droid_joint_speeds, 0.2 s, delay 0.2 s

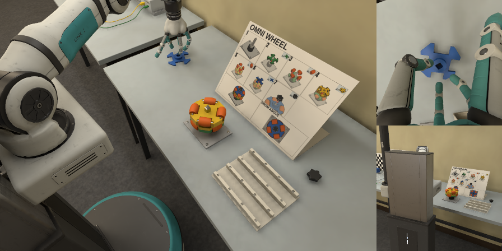R joints -25 74 43 0 63 103, 720 313 60, 0 -1 -100, 22 -98 1, 50, tips 0 -33 146, 112 -36 130, 19 27 147, -19 26 146, -109 -35 132. Torso joints 732. Base. Camera 91 -487 711, 40 49 -77, 73 -68 -5

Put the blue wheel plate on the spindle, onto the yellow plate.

[0.01, 0.14, -0.04, 0.03, -0.11, 0.02, 0.69, 0.000, 0.000, 0.000, 0.000, 0.000, 0.000, 0.000, 0.000, 0.000, 0.000, 0.000, 0.000, 0.000, 0.000, 0.000, 0.000, 0.000, 0.000, 0.00]
